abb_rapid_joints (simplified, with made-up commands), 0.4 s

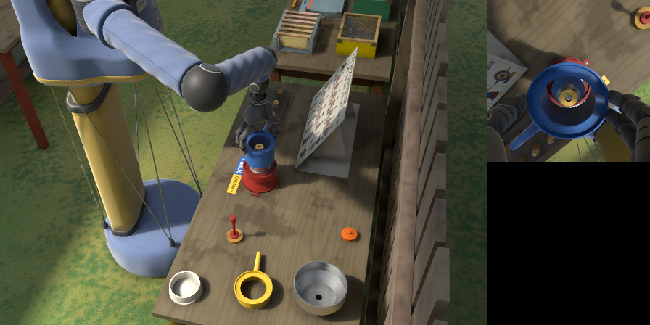R joints 94 48 -118 124 -68 -12 -50, 574 -261 197, 0 -1 -100, -83 -55 1, 116, tips 0 -72 177, 15 66 178, -15 66 178. Torso joints 879. Base. Camera 699 -1681 1507, -9 70 -71, 100 9 -4
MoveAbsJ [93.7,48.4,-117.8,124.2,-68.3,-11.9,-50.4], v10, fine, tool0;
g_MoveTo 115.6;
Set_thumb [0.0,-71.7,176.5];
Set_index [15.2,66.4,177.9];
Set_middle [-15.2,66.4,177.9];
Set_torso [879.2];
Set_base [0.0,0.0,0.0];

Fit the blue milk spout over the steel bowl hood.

MoveAbsJ [90.9,48.1,-118.5,122.4,-65.9,-14.1,-52.4], v80, fine, tool0;
g_MoveTo 100.9;
Set_thumb [0.0,-45.4,176.9];
Set_index [15.2,45.9,178.0];
Set_middle [-15.2,44.6,177.9];
Set_torso [881.1];
Set_base [0.1,0.2,0.0];
